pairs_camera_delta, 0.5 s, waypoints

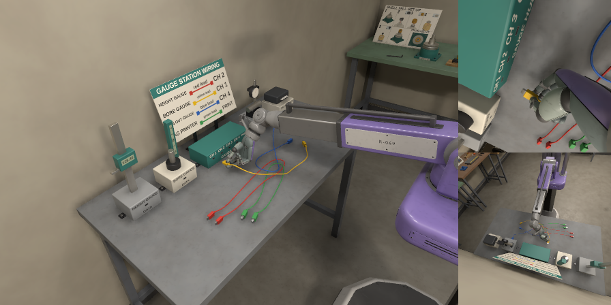R -7 35 1336, -80 53 -28, 22 70 69, 2, tips 18 54 115, 20 74 123, 3 68 126, -8 25 74, -19 28 73. Base. Camera 1720, -6 -81 -58

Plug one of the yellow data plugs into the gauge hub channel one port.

position x=-21 y=-6 z=+19 rotation rx=+0.7 ry=-3.2 rz=+1.7 grip=-2 thumb thumb_x=-1 thumb_y=+19 thumb_z=-13 index index_x=+0 index_y=-14 index_z=-2 middle middle_x=+1 middle_y=-9 middle_z=-3 ring ring_x=+0 ring_y=+0 ring_z=+2 little little_x=+3 little_y=+0 little_z=-1 | base forward=+0 left=+0 turn_left=+0.0
